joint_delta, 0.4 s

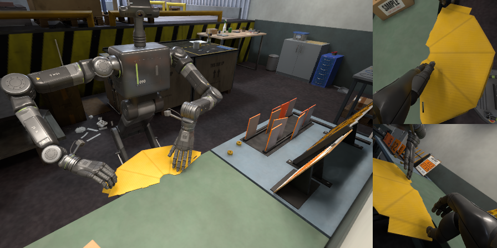R joints 31 88 -68 98 17 28 50, 404 -384 861, 38 33 -86, 66 56 50, 36, tips 15 21 124, 21 72 125, 4 72 125, -12 73 122, -27 75 109. L joints 59 11 -66 88 57 -89 17, 411 -32 857, -32 27 -91, -56 72 41, 29, tips 55 -104 74, 27 -143 97, 5 -153 103, -18 -145 97, -40 -121 88. Torso joints 310. Base. Camera 1018 -504 1487, -66 54 -53, 62 79 3

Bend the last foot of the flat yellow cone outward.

R492496498497515502480499t500500500m500501500r500500500l500500500 L505480487452517471491485t500500500i500500500m498518516r500500500l499498497 B500500500
